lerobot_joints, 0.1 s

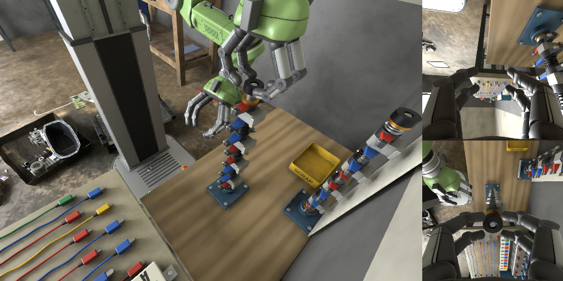R joints -24 15 78 17 55 -141 79, 549 9 1096, 0 0 -100, 100 -1 0, 24, tips 18 -19 130, 18 22 131, -18 22 131, -18 -22 131. L joints -3 -38 68 56 72 -97 -147, 411 12 891, 6 -67 -74, 100 9 0, 50, tips 19 33 147, 18 -33 147, -18 -33 147, -18 33 147. Torso joints 811. Base. Camera 708 -250 1285, -46 48 -75, 68 74 5
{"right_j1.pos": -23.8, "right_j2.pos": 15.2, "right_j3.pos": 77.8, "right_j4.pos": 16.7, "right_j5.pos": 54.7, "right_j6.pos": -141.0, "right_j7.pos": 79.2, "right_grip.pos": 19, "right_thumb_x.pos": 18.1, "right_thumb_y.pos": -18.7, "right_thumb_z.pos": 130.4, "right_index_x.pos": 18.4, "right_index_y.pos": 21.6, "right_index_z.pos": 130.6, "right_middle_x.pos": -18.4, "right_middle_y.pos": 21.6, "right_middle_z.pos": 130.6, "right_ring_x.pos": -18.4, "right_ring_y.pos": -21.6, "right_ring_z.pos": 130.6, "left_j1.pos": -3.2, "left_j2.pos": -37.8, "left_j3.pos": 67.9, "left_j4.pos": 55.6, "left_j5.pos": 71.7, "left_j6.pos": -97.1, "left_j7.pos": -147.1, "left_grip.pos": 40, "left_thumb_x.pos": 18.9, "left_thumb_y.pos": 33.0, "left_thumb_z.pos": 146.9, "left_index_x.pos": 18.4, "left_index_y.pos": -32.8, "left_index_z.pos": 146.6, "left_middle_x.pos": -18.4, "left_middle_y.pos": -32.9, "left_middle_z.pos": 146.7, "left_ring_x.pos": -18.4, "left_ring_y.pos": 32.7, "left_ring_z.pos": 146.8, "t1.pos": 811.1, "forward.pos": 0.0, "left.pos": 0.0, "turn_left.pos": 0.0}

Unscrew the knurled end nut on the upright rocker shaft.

{"right_j1.pos": -23.9, "right_j2.pos": 14.6, "right_j3.pos": 77.0, "right_j4.pos": 17.6, "right_j5.pos": 53.8, "right_j6.pos": -139.9, "right_j7.pos": 78.4, "right_grip.pos": 12, "right_thumb_x.pos": 18.1, "right_thumb_y.pos": -15.5, "right_thumb_z.pos": 130.4, "right_index_x.pos": 18.4, "right_index_y.pos": 16.6, "right_index_z.pos": 130.6, "right_middle_x.pos": -18.4, "right_middle_y.pos": 16.6, "right_middle_z.pos": 130.6, "right_ring_x.pos": -18.4, "right_ring_y.pos": -16.6, "right_ring_z.pos": 130.6, "left_j1.pos": -3.2, "left_j2.pos": -37.7, "left_j3.pos": 67.8, "left_j4.pos": 55.6, "left_j5.pos": 71.7, "left_j6.pos": -97.1, "left_j7.pos": -147.1, "left_grip.pos": 39, "left_thumb_x.pos": 18.9, "left_thumb_y.pos": 33.1, "left_thumb_z.pos": 146.9, "left_index_x.pos": 18.4, "left_index_y.pos": -32.6, "left_index_z.pos": 146.7, "left_middle_x.pos": -18.4, "left_middle_y.pos": -33.1, "left_middle_z.pos": 147.0, "left_ring_x.pos": -18.4, "left_ring_y.pos": 32.9, "left_ring_z.pos": 146.9, "t1.pos": 811.1, "forward.pos": 0.0, "left.pos": 0.0, "turn_left.pos": 0.0}
